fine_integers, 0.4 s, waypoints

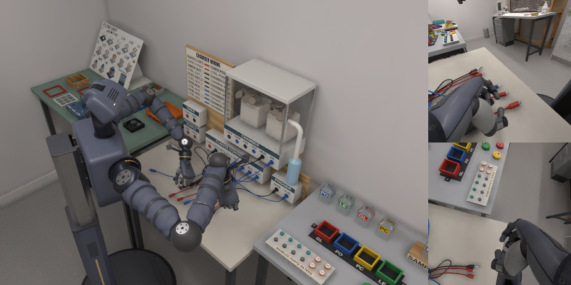R 411 -340 1059, 17 49 -85, 0 -87 -50, 9, tips 18 30 106, 18 64 108, 7 43 74, -10 40 66, -22 39 60. L 344 28 844, -50 -4 -87, -6 100 -1, 9, tips 17 -30 107, 18 -63 108, 6 -43 74, -10 -40 66, -22 -39 59. Base. Camera -143 -1209 2133, 39 69 -61, 88 -48 1
41095,-33952,105900,-26117,587,-2304,893,1758,2980,10621,1750,6421,10814,667,4324,7363,-1021,4002,6600,-2162,3856,5959,34376,2757,84419,769,-26184,337,877,1716,-2967,10652,1805,-6343,10787,631,-4345,7420,-1000,-4004,6584,-2157,-3915,5922,0,0,0

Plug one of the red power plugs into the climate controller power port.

41094,-33927,105930,-26117,584,-2306,931,1743,3031,10627,1718,6412,10807,664,4328,7378,-1027,3993,6604,-2108,3911,5918,31106,2453,80660,1198,-26151,320,821,1720,-2959,10654,1756,-6313,10789,624,-4281,7440,-1000,-4013,6539,-2133,-3915,5922,0,0,-1
